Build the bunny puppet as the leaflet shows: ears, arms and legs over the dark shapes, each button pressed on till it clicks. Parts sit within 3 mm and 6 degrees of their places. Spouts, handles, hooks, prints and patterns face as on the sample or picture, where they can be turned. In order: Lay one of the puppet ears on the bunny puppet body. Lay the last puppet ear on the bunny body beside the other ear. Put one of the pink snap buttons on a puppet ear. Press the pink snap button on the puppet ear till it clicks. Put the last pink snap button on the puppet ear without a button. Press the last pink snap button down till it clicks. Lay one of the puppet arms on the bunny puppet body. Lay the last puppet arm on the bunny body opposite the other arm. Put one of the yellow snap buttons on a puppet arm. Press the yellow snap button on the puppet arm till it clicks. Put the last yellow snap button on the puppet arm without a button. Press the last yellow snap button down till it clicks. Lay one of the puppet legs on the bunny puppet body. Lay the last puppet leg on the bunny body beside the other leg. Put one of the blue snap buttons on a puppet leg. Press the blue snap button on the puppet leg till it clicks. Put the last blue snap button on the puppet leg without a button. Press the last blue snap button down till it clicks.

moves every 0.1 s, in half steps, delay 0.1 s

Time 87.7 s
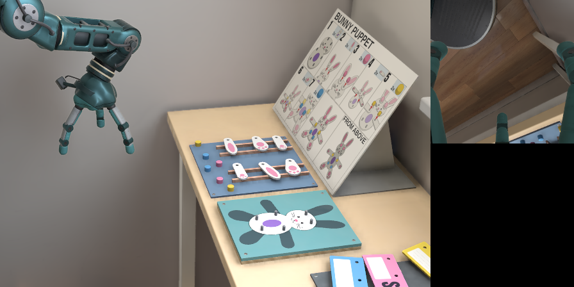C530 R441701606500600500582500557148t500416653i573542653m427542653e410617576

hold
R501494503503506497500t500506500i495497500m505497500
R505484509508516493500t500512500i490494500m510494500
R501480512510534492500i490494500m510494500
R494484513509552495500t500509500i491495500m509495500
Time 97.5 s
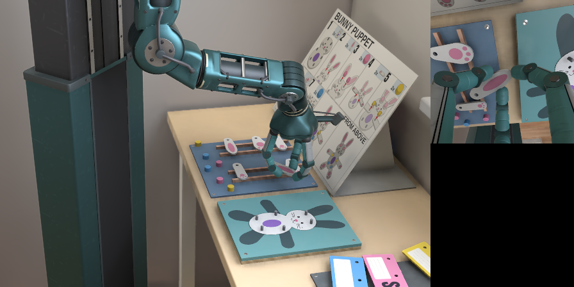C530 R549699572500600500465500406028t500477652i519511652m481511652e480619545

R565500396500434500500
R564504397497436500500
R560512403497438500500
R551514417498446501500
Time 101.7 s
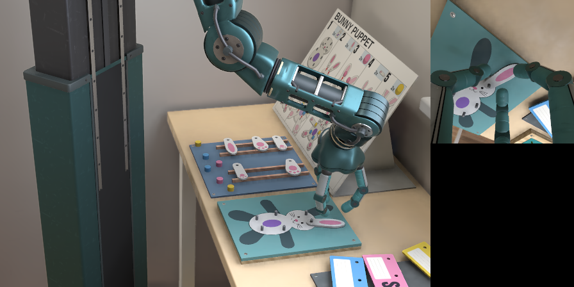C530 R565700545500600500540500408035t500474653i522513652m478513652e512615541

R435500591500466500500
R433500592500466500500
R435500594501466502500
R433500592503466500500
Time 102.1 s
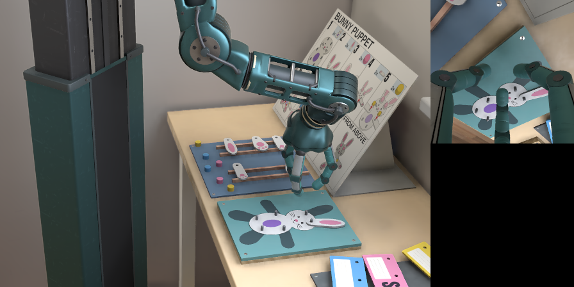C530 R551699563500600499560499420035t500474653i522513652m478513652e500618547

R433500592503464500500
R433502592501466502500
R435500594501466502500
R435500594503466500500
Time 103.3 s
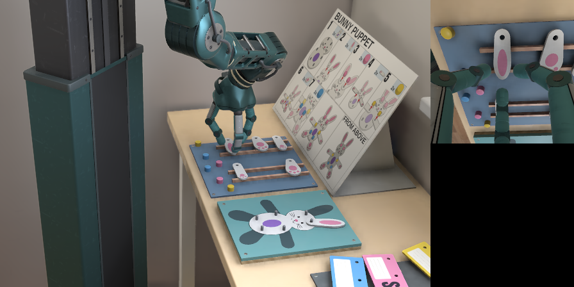C530 R517703611501600500595499469035t500474653i522513652m478513652e497618558

hold
hold
R501510502
R501518502
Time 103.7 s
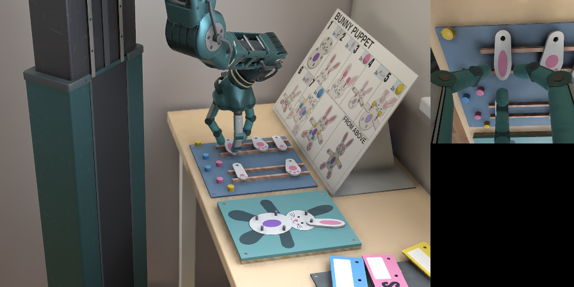C530 R517703611500600500595500469035t500474653i522513652m478513652e497618558

R503520500
R502518499
R500514500
R500508500
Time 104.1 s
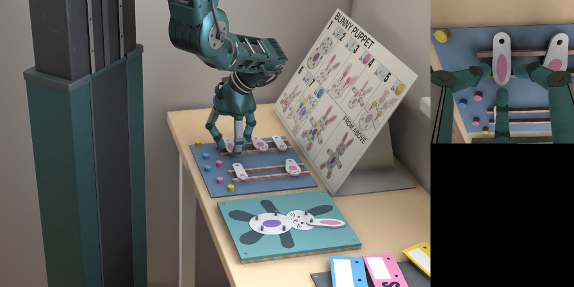C530 R518707611500600500595500469035t500474653i522513652m478513652e498617560

hold
hold
hold
Rt500505500i496498500m504498500
hold
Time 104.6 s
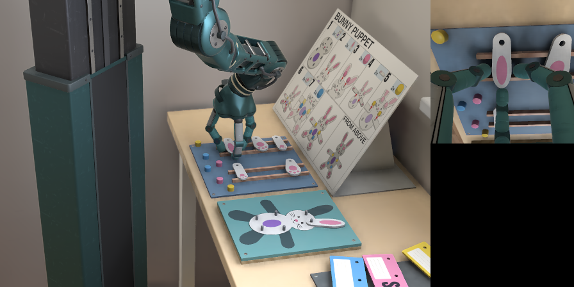C530 R518708611500600500595500469035t500474653i522513652m478513652e499617561

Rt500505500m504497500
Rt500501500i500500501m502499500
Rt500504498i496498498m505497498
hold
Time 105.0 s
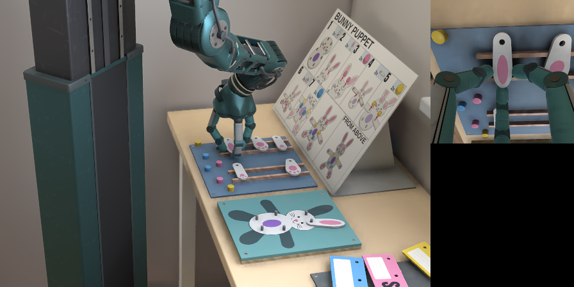C530 R518708611500600500595500469029t500478653i521512653m480511653e499617560

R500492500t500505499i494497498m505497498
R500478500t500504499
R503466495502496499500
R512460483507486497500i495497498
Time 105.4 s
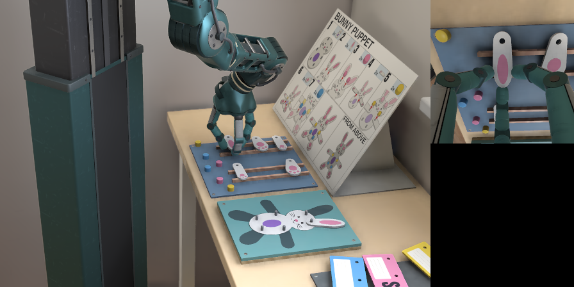C530 R518705611500600500595500469027t500479653i520511653m482511652e498617560

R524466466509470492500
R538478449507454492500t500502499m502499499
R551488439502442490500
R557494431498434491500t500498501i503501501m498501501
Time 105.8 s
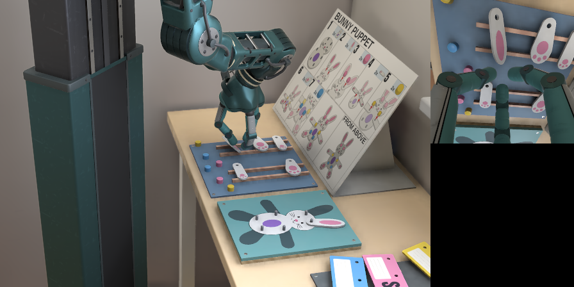C530 R524699603504600507600496493018t500483651i515509651m486508651e495618554

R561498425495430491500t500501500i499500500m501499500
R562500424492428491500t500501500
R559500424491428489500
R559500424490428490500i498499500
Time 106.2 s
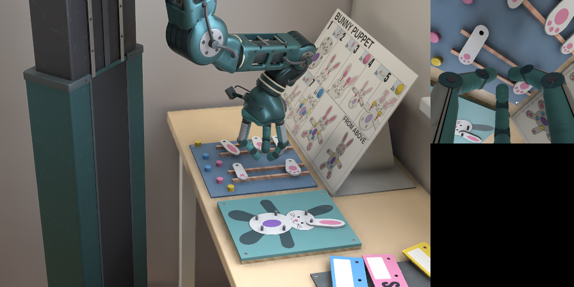C530 R536698588507599507591490541017t500483651i515509651m486508651e497618554

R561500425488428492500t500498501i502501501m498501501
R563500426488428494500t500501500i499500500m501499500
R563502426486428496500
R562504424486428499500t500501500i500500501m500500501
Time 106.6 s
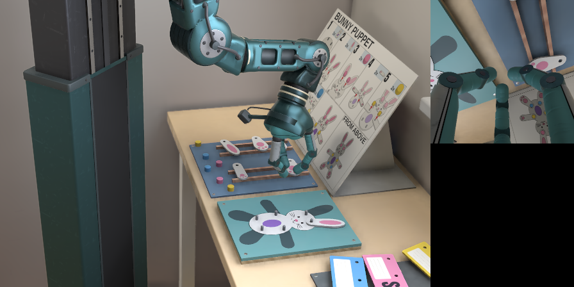C530 R548698573508600505559491580017t500483652i515509651m486508651e499618553

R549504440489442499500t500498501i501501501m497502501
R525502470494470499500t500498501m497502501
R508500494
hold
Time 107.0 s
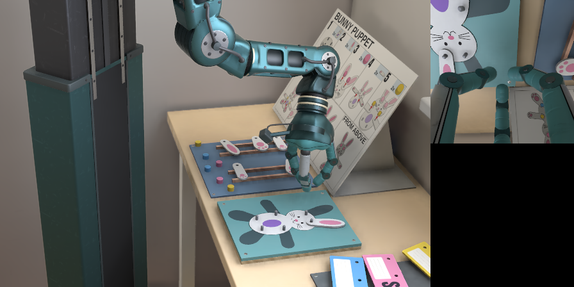C530 R556699563507600502531496595019t500482652i515509652m485509652e501618552

R498500501500500500500t500498500i502501500m498501500 B500500500
R492500509502508499500t500492500i507504500m493504500
R481500521505520496500t500489500i510505500m491505500
R466500543505536496500
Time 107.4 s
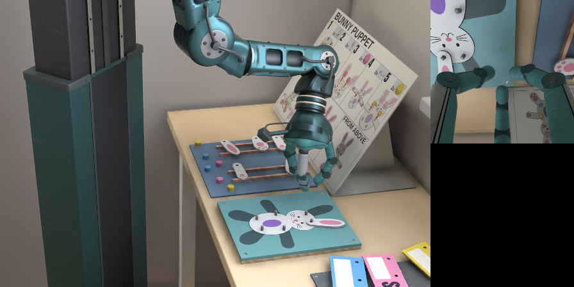C530 R555698564508600503534495594027t500478652i519511652m481511652e501618553

R452502562507552499500
R442502578508564504500
R436500583509570505500
R432500588509574508500
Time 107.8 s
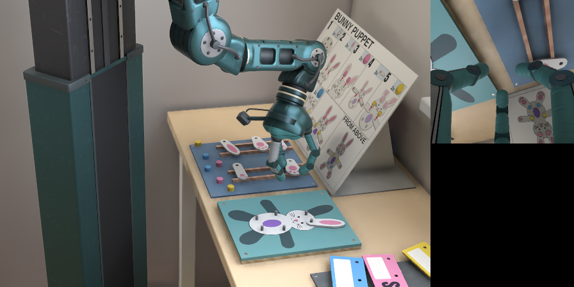C530 R545699577510599504566491574041t500471652i525515652m475514652e499618554

R432500588508574509500
R432500588506576511500
R432502588506576511500
R434508584506572511500
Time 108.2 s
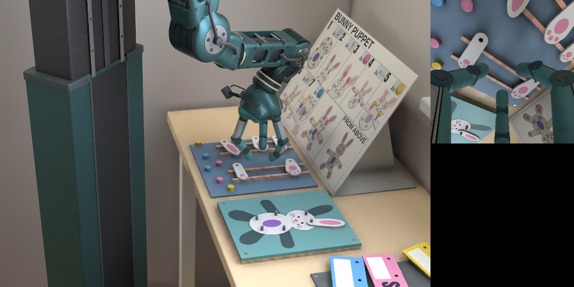C530 R531699595507600503595493531042t500471652i525515652m475514652e499618556

R439516577503566510500
R453520563499554508500
R468518546496538508500
R482512525497520505500
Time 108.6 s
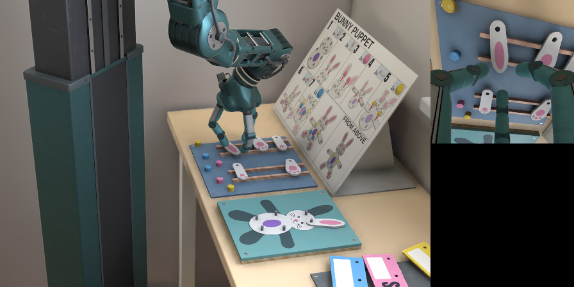C530 R520702609502600501599498489042t500471652i525515652m475514652e498617559

R493504511500508503500
hold
hold
R502510499
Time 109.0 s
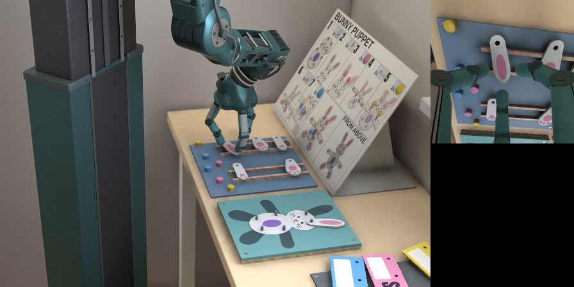C530 R518703611500600499599500483042t500471652i525515652m475514652e499617561

R502518499
R502520499
R501518502
R501514502
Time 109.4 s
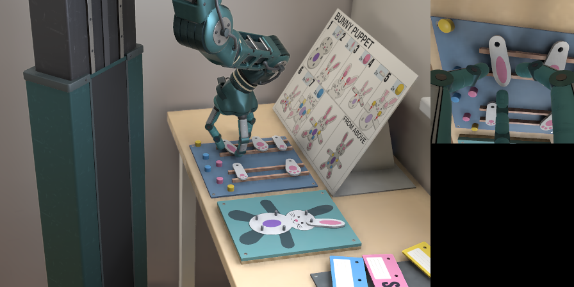C530 R518706611500600500599500483042t500471652i525515652m475514652e500617563

R500508500
hold
hold
Rt500503500i498499500m502499500
Rt500508500i494496500m507496500
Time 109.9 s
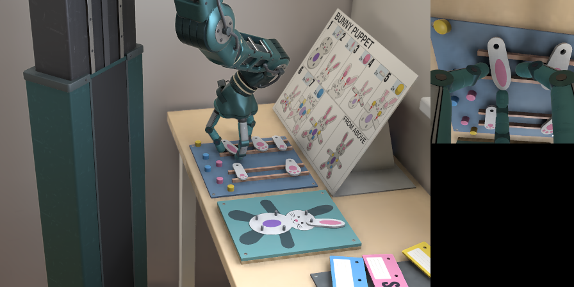C530 R518708611500600500599500483042t500471652i525515652m475514652e501616564

Rt500506500i495497500m504498500
Rt500503499i496498499m504497499
R500498500t500502500i499500500m501499500
R500484500t500505500i501500500m504498500
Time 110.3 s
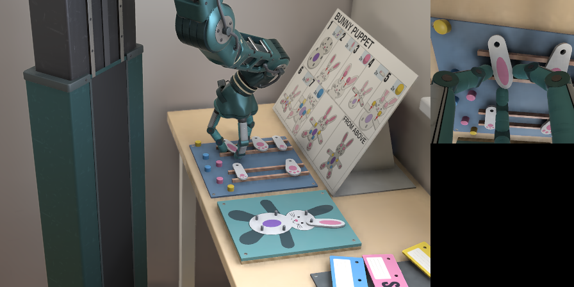C530 R518708611500600500599500483031t500477652i521512652m480512652e501616564

R502470499502498499500t500504500m499500500
R510462487507490497500t500501499i496498499m503498499
R520464471511480494500i494496498m503498498
R537472450509464492500t500501499i492496498m505497498
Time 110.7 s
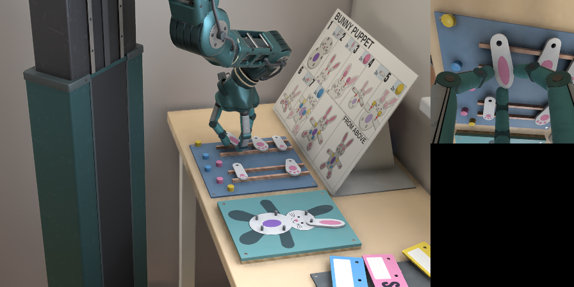C530 R520702610501600503599499488029t500479652i522512652m481511652e499617560

R551482433504448489500t500503499i494497498m504498499
R562492421498438488500
R567498418496432488500
R570500415492430491500
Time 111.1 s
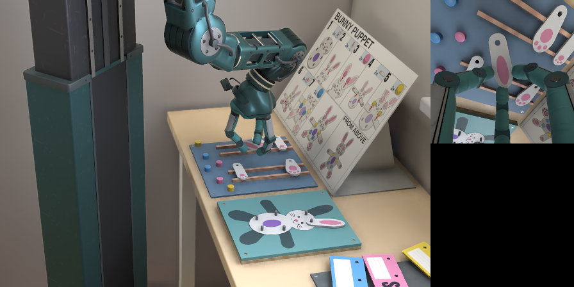C530 R530698596506600508597492524027t500479652i520512652m482511652e497618555

R570500412490430490500
R570500412488430492500
R569500413487430493500
R572500414486428496500
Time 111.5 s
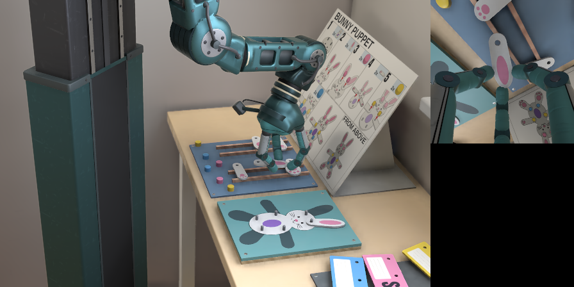C530 R545698578508599506573490568027t500479652i520512652m482511652e499618554

R570502412487430497500
R567510418487434500500
R561518425490438503500
R549518443492452509500
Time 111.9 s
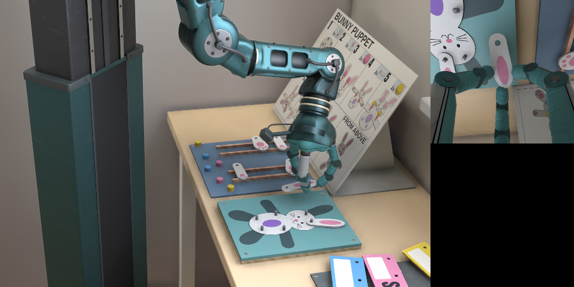C530 R558699561506600503534495594027t500479652i520512652m482511652e503618553

R535514461493466511500
R521508481495482507500
hold
hold
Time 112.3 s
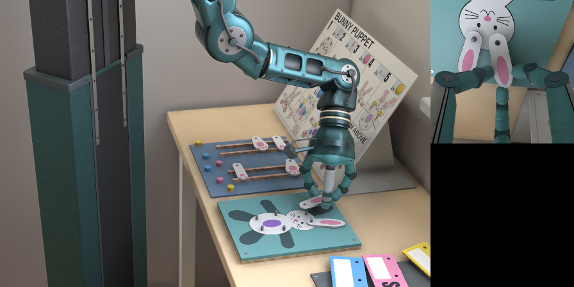C530 R564702554500600500514500599027t500479652i520512652m482511652e509616553

hold
R503504500500502500500
R507506502500504500500
R508508501
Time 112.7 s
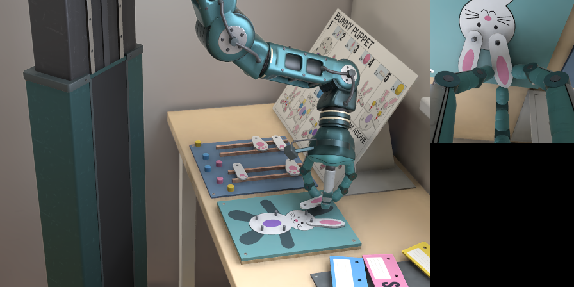C530 R564702554500600500514500599027t500479652i520512652m482511652e510616553

R504510502500502500500
R501512502
R500512500m503499499
R499510498
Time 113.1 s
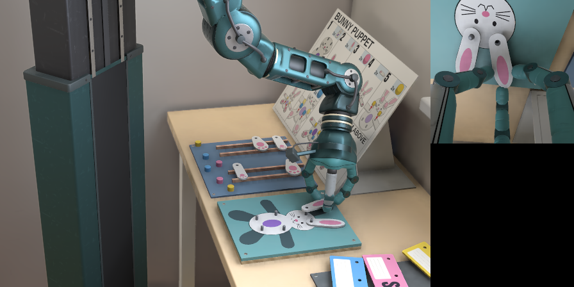C530 R565704554500600500516500599027t500479652i520512652m482511652e513615554

R499508498m503500499
R500506500m503500499
Rm503500499
Rm503500499
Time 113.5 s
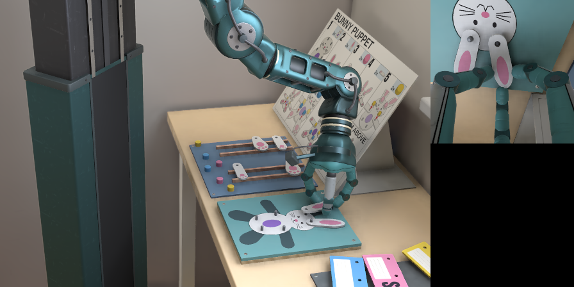C530 R565706554500600500516500599027t500479652i520512652m482511652e514615555

Rm503500499
Rt500502500i496498499m503500500
Rt500501500i499499500m501500500
Rt500499500i501500500m499500500
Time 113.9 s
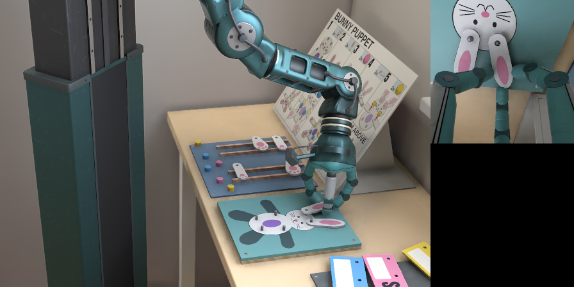C530 R565706554500600500516500599028t500479652i520512652m482511652e514615555

Ri501501500m499501500
Rt500498500i502501500m498501500
R500500500t500498500i502501500m498501500
Ri502501500m498501500
